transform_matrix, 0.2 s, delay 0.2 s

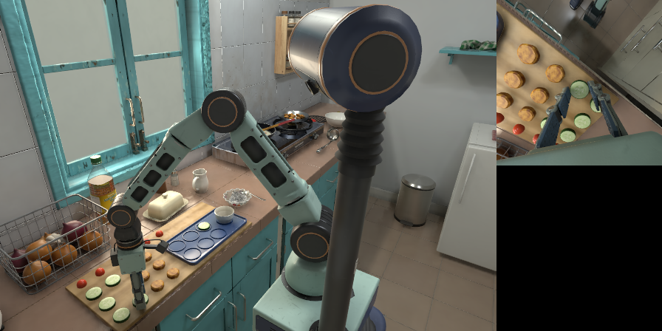R 426 243 37, 0 0 -100, -80 60 0, 44. Base. Camera -209 618 750, 52 -74 -42, -82 -58 0
matrix: -0.598 -0.801 0.002 0.426 -0.801 0.598 -0.001 0.243 -0.001 -0.002 -1.000 0.037; gripper: 0.044
base: 0.000 0.000 0.000

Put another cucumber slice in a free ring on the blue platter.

matrix: -0.598 -0.801 0.002 0.428 -0.801 0.598 -0.001 0.226 -0.001 -0.002 -1.000 0.065
